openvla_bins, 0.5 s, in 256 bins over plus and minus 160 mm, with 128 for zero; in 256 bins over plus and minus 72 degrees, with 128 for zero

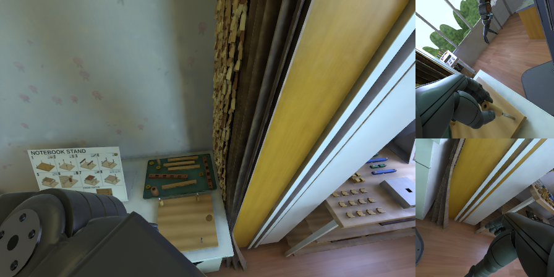R 312 678 540, -3 77 63, 31 -60 74, 81, tips 13 -10 103, 18 89 104, 3 90 105, -11 90 102, -24 88 86. L -208 395 628, 3 68 73, -99 -7 11, 9, tips 13 -27 104, 20 -49 105, 6 -49 105, -9 -36 47, -18 -35 43. Base. Head 35 45. Camera 1597, 0 -71 -70

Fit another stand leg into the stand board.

128 128 128 128 128 128 255 128 128 128 128 128 128 128 128 128 128 128 128 128 128 128 128 155 155 128 128 128 0 128 128 128 128 128 128 128 128 128 128 128 128 128 128 128 128 128 128 128 128
